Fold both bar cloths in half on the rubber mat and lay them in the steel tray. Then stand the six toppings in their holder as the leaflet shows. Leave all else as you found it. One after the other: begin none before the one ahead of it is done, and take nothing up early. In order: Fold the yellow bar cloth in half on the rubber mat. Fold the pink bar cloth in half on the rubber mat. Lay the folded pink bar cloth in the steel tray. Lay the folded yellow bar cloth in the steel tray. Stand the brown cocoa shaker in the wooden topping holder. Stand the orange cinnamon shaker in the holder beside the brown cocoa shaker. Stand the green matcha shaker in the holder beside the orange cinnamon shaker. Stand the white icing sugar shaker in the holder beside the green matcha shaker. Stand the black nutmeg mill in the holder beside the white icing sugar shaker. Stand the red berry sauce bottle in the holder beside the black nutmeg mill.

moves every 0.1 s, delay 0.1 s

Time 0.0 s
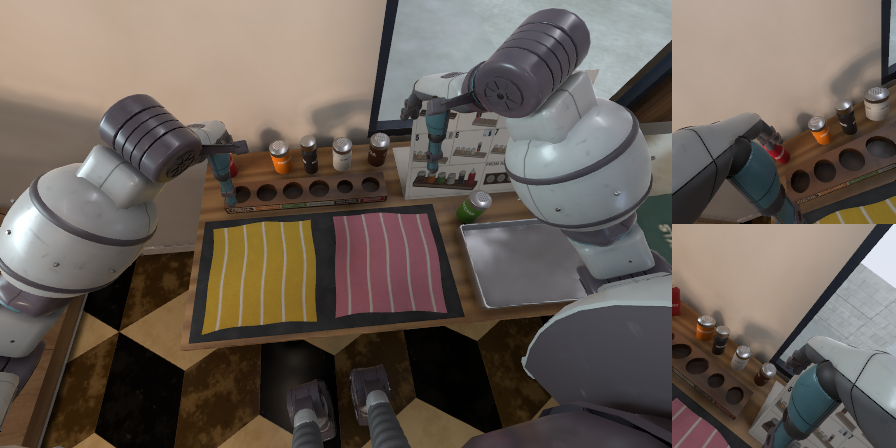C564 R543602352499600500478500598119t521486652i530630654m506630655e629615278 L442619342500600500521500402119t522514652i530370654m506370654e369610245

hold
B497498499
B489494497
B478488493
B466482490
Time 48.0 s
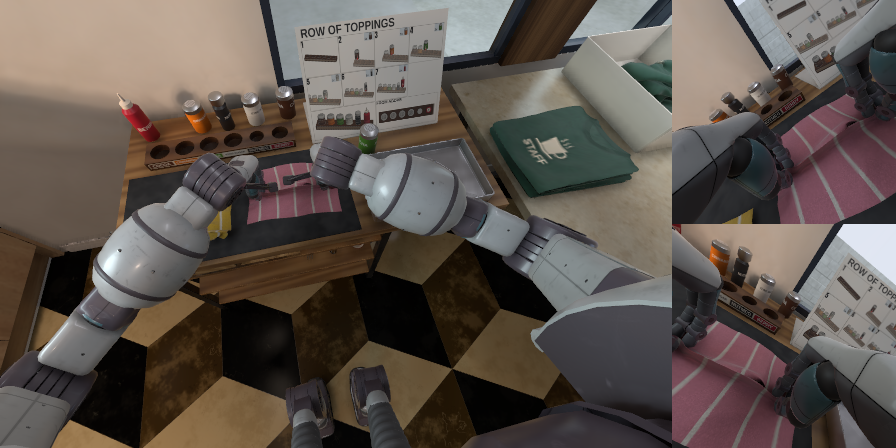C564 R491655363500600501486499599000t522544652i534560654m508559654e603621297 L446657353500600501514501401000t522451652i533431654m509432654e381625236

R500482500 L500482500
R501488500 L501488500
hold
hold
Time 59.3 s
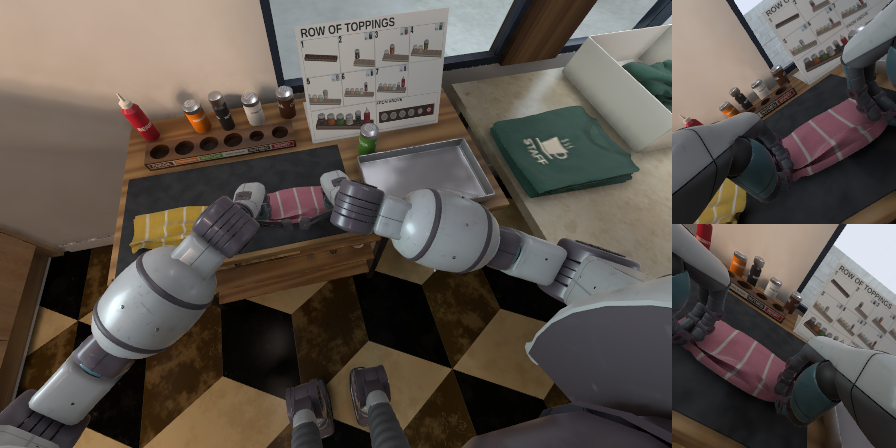C564 R498655342499600506481494598000t522548651i533568653m508568652e616621286 L453657333499600506519506402000t522451651i533433653m509432652e382628221

R500502502t500505498i499498499m500499500 Lt500498500
Rt500503500i500499500 Lt499500500i501500500m500499501
Rt500502500m500500501 Lt499501501
Rt500501500i500500501 Lt499502501i500499501
Lm500499501
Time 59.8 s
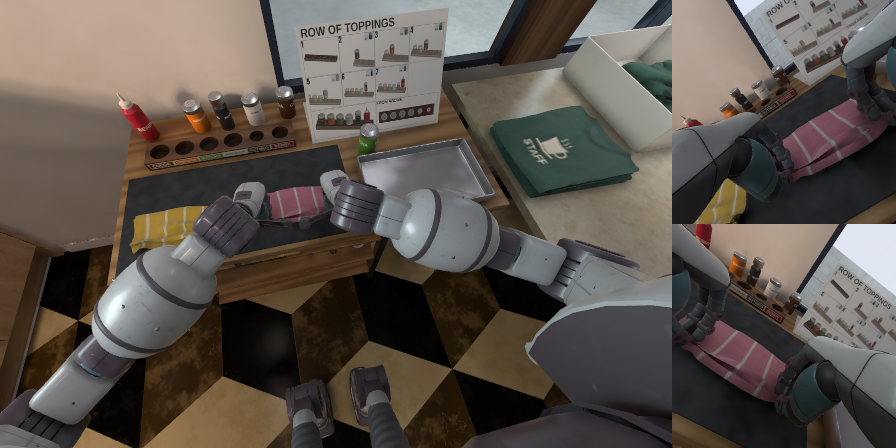C564 R498655342499600506481494598000t522548652i533568654m508569653e616621286 L453657334499600506519506402000t522452652i533432654m509431653e382628221

Rt500499500
Rt499499501m500501501
Ri501501500 Lt499502501
Rt499498501
Rt499495501i501504501m501504501 Lt499506501i501497501m500496501
R500502501t499488501i500511501m501511501 Lt499512501i501489501m500489501
Rt499483501i500514500m500515500 L499502500t499517501i501483500m500485500
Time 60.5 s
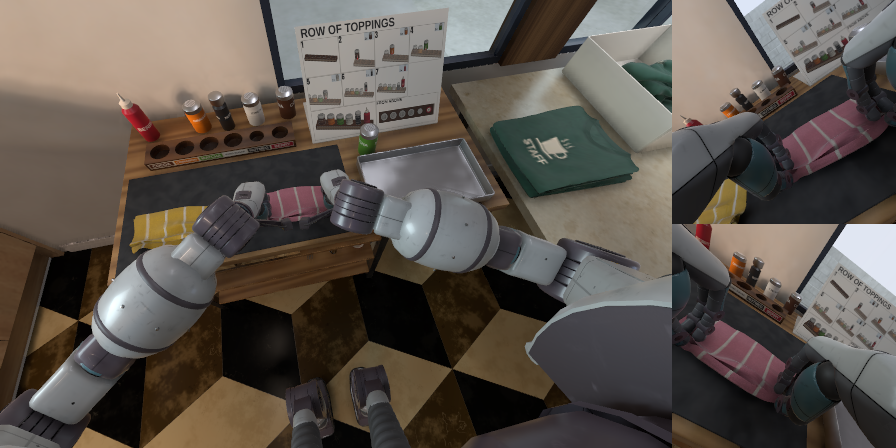C564 R498655342499600506481494598002t522547652i534569654m509570654e616621286 L453657334499600506519506402002t522452652i533431655m509430654e382628221

R500501500t499484501i500514500m500514500 L500501500t499518501m500487500
R500499499t500485501m500508500 L500500499t499517501
R500497499t500487501m500503500 L500498499t499514501
R500494501498500499500t500490501 L500494500498500500500t500511501i499499500
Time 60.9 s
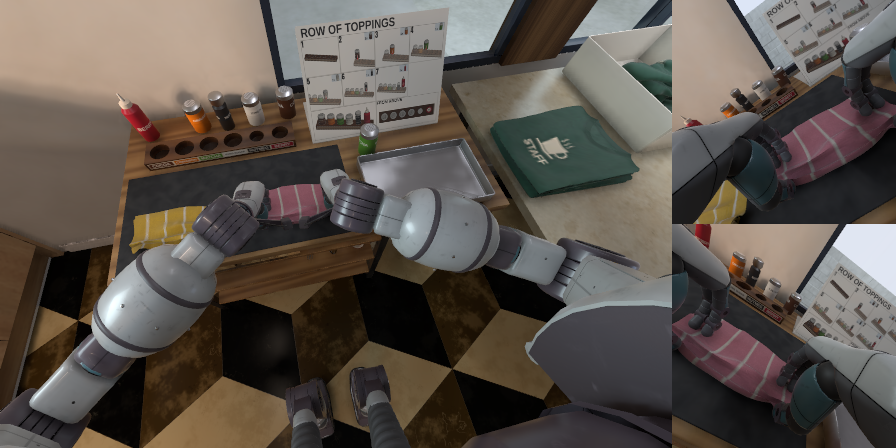C564 R498655342499600506481494598032t521533653i534585655m509586654e616621286 L453656334499600506519506402032t521467653i534414655m509414655e382628221

R500489503496500499500t500498500m500499500e496496510 L499490501496500499500t500504500e498496512
R499487504495501499500t500503500e495495513 L499488502495500499500t500497500
R499487504495500499500t500505500 L499487502494500499500t500495500
R499488502494500499500 L500488501494500499500t500495500m500501500
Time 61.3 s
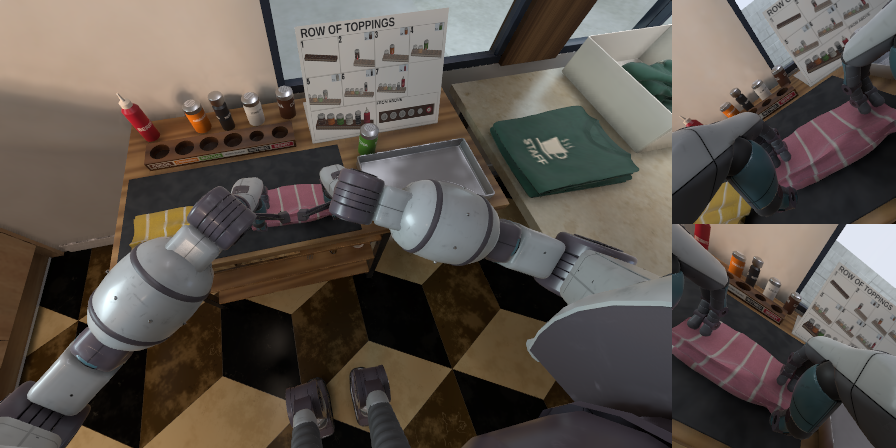C564 R498651343500600502481498598040t521526653i534586655m509586654e615619289 L453653334500600502519502402041t521475653i533414655m509413655e381627225

R499487502495500499500 L500488502495500499500
R499491502 L500492501
R500497501498500500500
R500500500499500500500 L500500500499500500500
